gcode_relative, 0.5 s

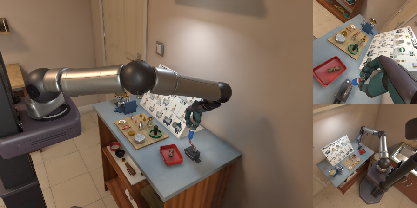R 591 -230 157, -1 -6 -100, 3 100 -6, 12, tips 15 32 124, 24 59 125, 6 60 125, -10 41 57, -21 41 52. Base. Camera -29 -757 713, 53 69 -49, 81 -58 6

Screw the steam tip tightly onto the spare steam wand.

G91 G1 X0.0 Y0.4 Z-0.4 A-0.3 B-0.3 C-60.6 S0.0
M100 (thumb) 0.1 2.2 -1.1
M100 (index) -0.1 -1.4 -0.9
M100 (middle) 0.2 -2.1 -1.2
M100 (ring) 0.3 1.0 -0.7
M100 (little) -0.5 1.0 -1.0
